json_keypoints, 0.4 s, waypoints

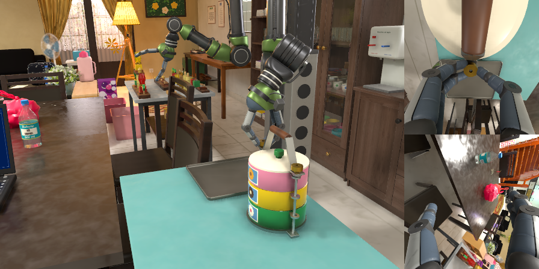R 475 -304 1087, 79 -17 -59, 58 -12 80, 126, tips 0 -75 146, 12 74 147, -12 74 147. L 305 601 982, 0 0 -100, 100 -3 0, 13, tips 0 16 144, 12 -15 145, -12 -13 146. Base. Camera 696 1388 1288, -26 -91 -31, -96 28 -3
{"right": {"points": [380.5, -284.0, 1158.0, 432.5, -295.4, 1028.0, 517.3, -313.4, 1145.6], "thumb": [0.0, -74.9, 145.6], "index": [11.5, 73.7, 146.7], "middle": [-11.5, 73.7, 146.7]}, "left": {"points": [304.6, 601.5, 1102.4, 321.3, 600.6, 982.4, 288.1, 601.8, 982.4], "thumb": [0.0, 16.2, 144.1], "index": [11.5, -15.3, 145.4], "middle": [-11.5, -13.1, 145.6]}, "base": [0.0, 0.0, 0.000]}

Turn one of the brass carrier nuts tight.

{"right": {"points": [380.7, -284.5, 1158.1, 432.4, -295.9, 1028.0, 517.5, -313.9, 1145.3], "index": [11.5, 73.6, 146.8], "middle": [-11.5, 73.6, 146.8]}, "left": {"points": [304.9, 602.1, 1102.6, 321.7, 602.8, 982.6, 288.1, 600.6, 982.6], "thumb": [0.0, 17.9, 144.1], "index": [11.5, -16.0, 145.9], "middle": [-11.5, -13.7, 146.1]}, "base": [-0.1, 0.0, 0.001]}
